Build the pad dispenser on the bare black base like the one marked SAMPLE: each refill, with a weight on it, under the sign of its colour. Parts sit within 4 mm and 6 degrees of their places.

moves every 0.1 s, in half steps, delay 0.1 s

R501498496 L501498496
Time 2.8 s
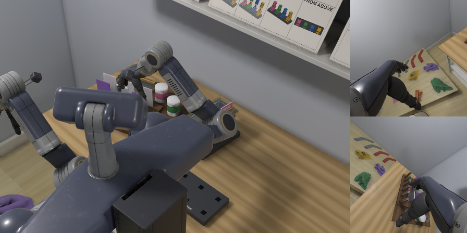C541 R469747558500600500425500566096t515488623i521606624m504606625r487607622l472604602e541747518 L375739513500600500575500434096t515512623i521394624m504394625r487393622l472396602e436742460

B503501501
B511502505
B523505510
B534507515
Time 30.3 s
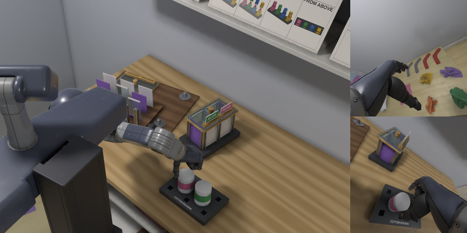C541 R516792513499600500583501556046t515505625i515588626m506544574r490541565l479539559e451775544 L312739519500600500585500447096t515512623i521394624m504394625r487393622l472396602e380742476

R491492527i500489500e473492516
R483500551t500510500i500489500e443494521
R477510575t500509500i500495500e415498518
R473518592i500494500e396500511
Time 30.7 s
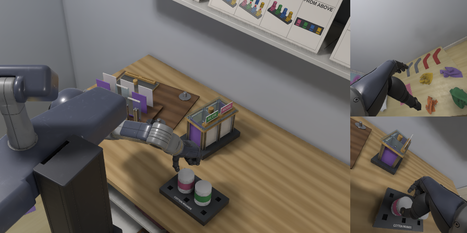C541 R514792520499600500583501556030t515516625i515577626m506544574r490540566l479539559e445774547 L312739518500600500585500447096t515512623i521394624m504394625r487393622l472396602e380742476

R471522602t500501499i500494499e390498504
R470526606t500501500i500497500e392494496
R470526606t500503499i500496499
R469526608t501508499i501493499m500500498r500500498l500501498
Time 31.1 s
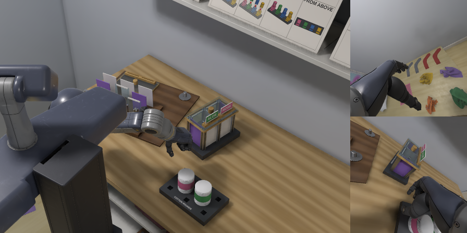C541 R508797542499600500583501556022t515521624i515571625m506544574r490540566l479539559e422773548 L312739519500600500585500447096t515512623i521394624m504394625r487393622l472396602e380742476

R469526608t500501500i500501500m500500501r499500500l500501500
R469522610r500500501l500500501e444482494
R469518610500500498500r500500501e455478499
R469514610e467478502
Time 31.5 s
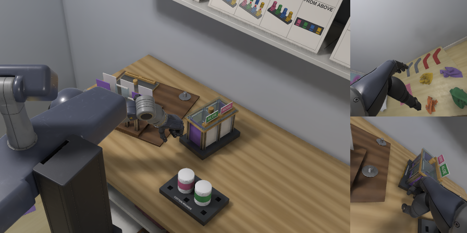C541 R502802563499600499583501555016t515525624i515568625m506544573r490540565l479539559e408771546 L312739519500600500585500447096t515512623i521394624m504394625r487393622l472396602e380742476

R470512606t500499500e478478507
R474510599e487480509
R477508585e494482509
R482508564502500499500e497488505
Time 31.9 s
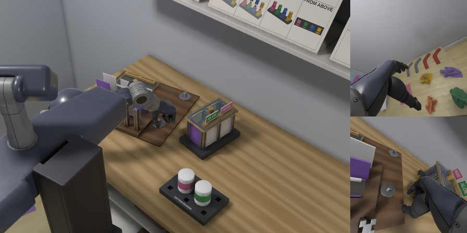C541 R494806590499600499583501556020t515523624i515571625m506544575r490540566l479539560e402766547 L312739519500600500585500447096t515512623i521394624m504394625r487393622l472396602e380742476

R485512544
R489512526
R497510514
R499508504
